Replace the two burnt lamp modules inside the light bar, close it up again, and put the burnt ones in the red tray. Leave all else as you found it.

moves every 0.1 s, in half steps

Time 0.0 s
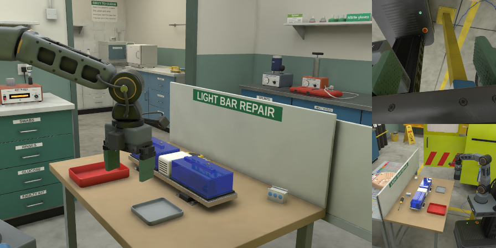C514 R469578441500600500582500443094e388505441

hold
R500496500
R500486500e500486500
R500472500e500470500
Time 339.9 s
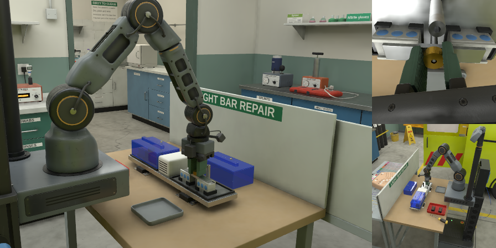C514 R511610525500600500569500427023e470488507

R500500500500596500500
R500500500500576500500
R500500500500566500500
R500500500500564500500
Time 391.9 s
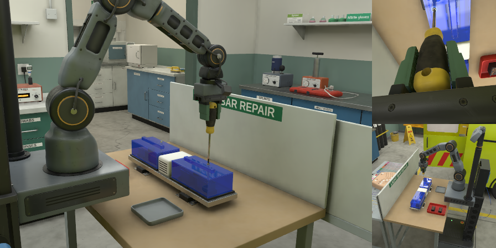C514 R521565532500600500424500435033e453476500

R500500500500380500500
R500500500500380500500
R498500499500382500500
R498500499500382500500
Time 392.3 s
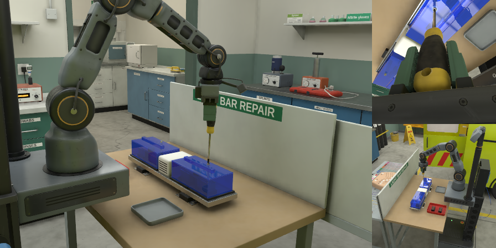C514 R520566532500600500491500400033e453476500

R498498499498380499500
R498500499498380499500
R498500499500382500500
R499500497500382500500
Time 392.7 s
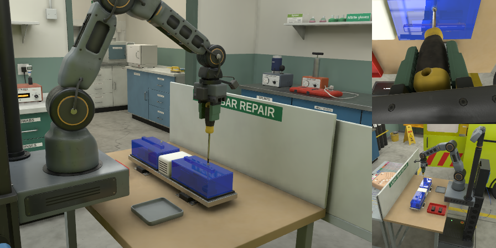C514 R520566532500600499571500429033e452476500

R501500498500382500500
R501500498500380500500
R501500498500380500500
R501498498501382498500
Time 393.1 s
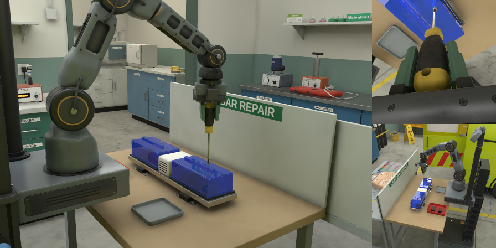C514 R520566532500600500598500520033e452476500

R501500498501390498500
R500504500500430500500
R500510500500480500500
R500508500500544500500
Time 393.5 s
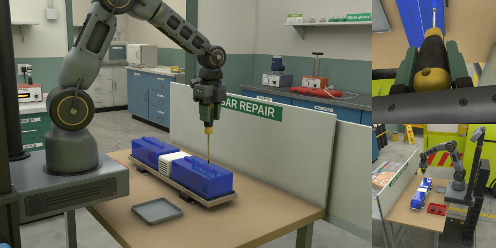C514 R520566532500600500576500566033e453476500

R498504499500592500500
R499504502499614502500
R499504502499620502500
R499504502499620502500
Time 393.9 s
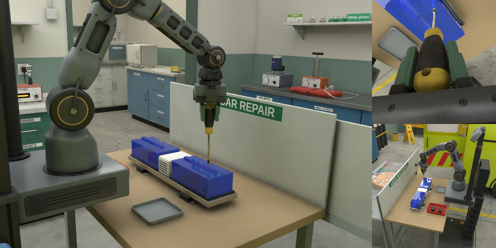C514 R520566532500600500600500508033e453476500

R500504500501620503500
R500504500501620503500
R499504502499620502500
R499504502499620502500
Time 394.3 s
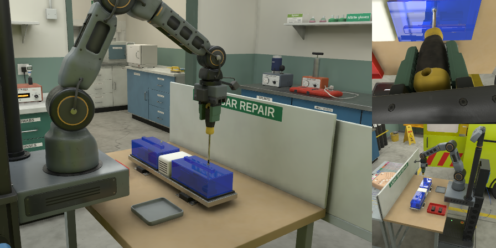C514 R520566532500600500562500422033e453476500

R500504500502622501500
R500504500502622501500
R502504501501620503500
R502504501501620503500
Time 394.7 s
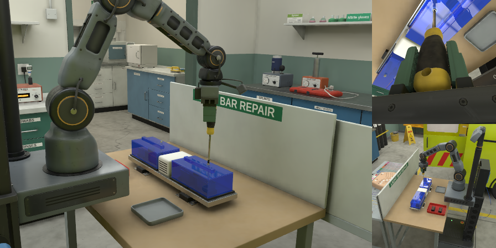C514 R521566532500600500480500402033e453476500

R500504500502616501500
R500504500500590500500
R500504500500562500500
R500500500500474500500
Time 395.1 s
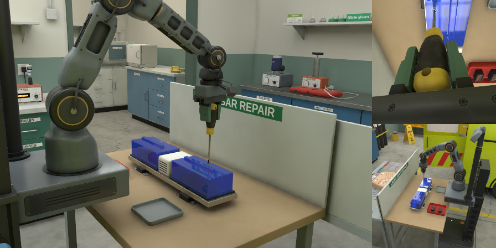C514 R521566532500600500429500430033e453476500

hold
hold
hold
hold
R500500500500506500500
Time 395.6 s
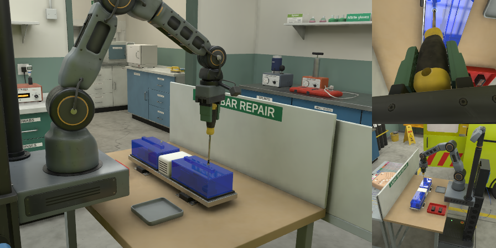C514 R521566532500600500440500420033e453476500

R500498500500512500500
R500484500
R500472500
R499474502500492500500
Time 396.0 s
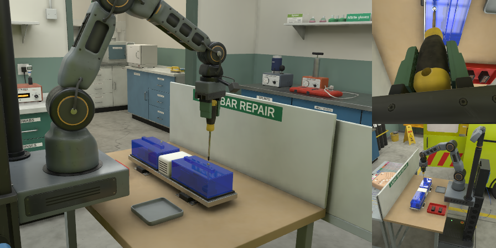C514 R521563532500600500437500422033e452476500

R497486505500480500500
R493490512500460500500
R485486521500440500500
R477482533500420500500
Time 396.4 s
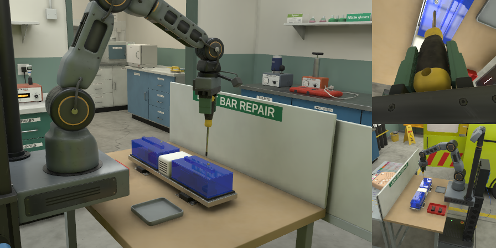C514 R518560535500600500467500405033e450475500

R470482541500404500500
R467486546500396500500
R465488546500392500500
R465490546500392500500
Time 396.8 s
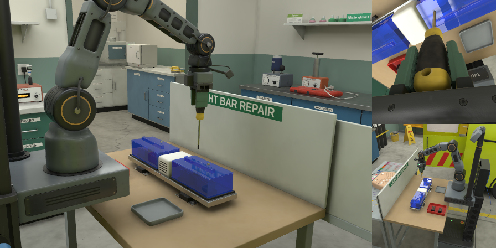C514 R512557544500600500533500406033e447474501

R464492548500392500500
R465492549500392500500
R465494549500392500500
R465496549500392500500
